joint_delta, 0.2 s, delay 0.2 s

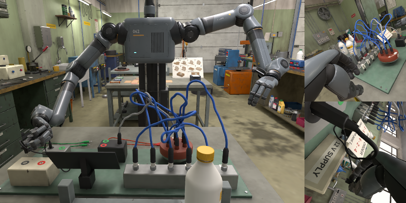R joints 14 46 -36 63 13 31 -44, 679 -380 131, 97 -17 -19, 19 98 9, 4, tips 16 35 123, 24 56 125, 6 56 124, -13 42 57. L joints -16 111 -43 98 33 48 55, 420 470 222, 17 -39 -91, -82 45 -35, 24, tips 16 -27 124, 25 -67 125, 6 -67 125, -13 -41 66. Torso joints 783. Base. Camera 1281 107 473, -96 -8 -28, -8 100 -1

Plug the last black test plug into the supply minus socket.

R544469476404507571485496t502513495i499492497m500495498r500500500 L500501500501501500499499t500500500i500500500m500501500r500500499 B500500500
